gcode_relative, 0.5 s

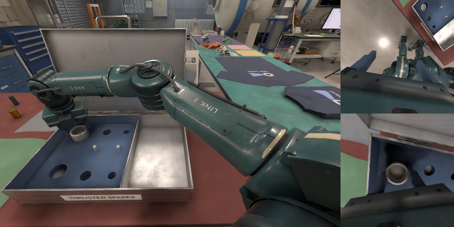R 599 50 56, 18 -1 -98, -10 -99 0, 57. L 228 269 442, 0 0 -100, 0 -100 0, 110. Base. Head -32 37. Camera 103 -46 420, 68 -42 -60, -52 -85 0

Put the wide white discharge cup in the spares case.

T1 G91 G1 X0.2 Y0.2 Z-13.1 A0.0 B0.0 C0.0 S53.1
